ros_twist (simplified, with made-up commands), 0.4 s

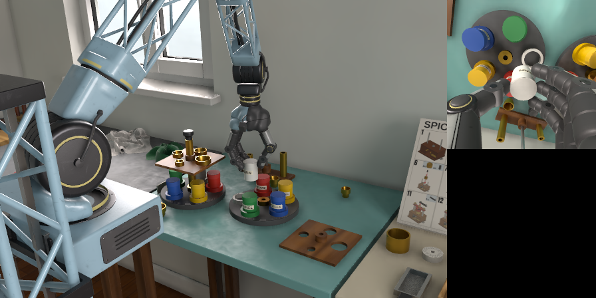R 707 45 147, 0 1 -100, -31 95 1, 38, tips 0 -29 176, 30 23 177, 0 32 179, -30 23 177. Camera -401 -733 713, 73 58 -36, 61 -79 -5

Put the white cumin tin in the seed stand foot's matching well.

twist: {linear: {x: -0.053, y: 0.043, z: -0.089}, angular: {x: 0.00, y: 0.00, z: 0.55}}
gripper: {position: 0.023}
thumb: {thumb_x: 0.000, thumb_y: 0.003, thumb_z: 0.000}
index: {index_x: 0.000, index_y: 0.000, index_z: 0.000}
middle: {middle_x: 0.000, middle_y: -0.002, middle_z: 0.000}
ring: {ring_x: 0.000, ring_y: 0.000, ring_z: 0.000}
